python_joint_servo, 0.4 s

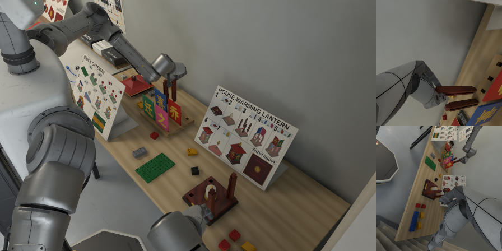R joints -46 54 43 135 -92 65 104, 289 -431 333, 42 -31 -85, 37 92 -15, 104, tips 9 -10 133, 25 112 135, 7 113 135, -11 113 131. L joints 65 63 -100 104 20 -73 72, 669 402 221, 2 60 -80, -100 2 0, 5, tips 16 -36 134, 17 -65 135, 7 -48 68, -11 -46 61. Torso joints 862. Base. Camera 61 -699 1031, 40 63 -67, 85 -53 1
right.servo_j([-0.804, 0.936, 0.751, 2.363, -1.614, 1.140, 1.811])
right.gripper.move(0.104)
right.move_thumb(0.009, -0.010, 0.133)
right.move_index(0.025, 0.112, 0.135)
right.move_middle(0.007, 0.113, 0.135)
right.move_ring(-0.011, 0.113, 0.131)
left.servo_j([1.136, 1.095, -1.738, 1.816, 0.357, -1.272, 1.261])
left.gripper.move(0.005)
left.move_thumb(0.016, -0.036, 0.134)
left.move_index(0.017, -0.065, 0.135)
left.move_middle(0.007, -0.048, 0.068)
left.move_ring(-0.011, -0.046, 0.061)
torso.move(0.862)
base.move(0.000, 0.000, 0.000)

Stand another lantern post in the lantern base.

right.servo_j([-0.804, 0.940, 0.756, 2.364, -1.610, 1.143, 1.816])
left.servo_j([1.205, 1.164, -1.735, 1.958, 0.290, -1.127, 1.084])
left.gripper.move(0.000)
left.move_thumb(0.019, -0.062, 0.123)
left.move_index(0.022, -0.040, 0.124)
left.move_middle(0.007, -0.048, 0.067)
left.move_ring(-0.012, -0.046, 0.060)
torso.move(0.860)
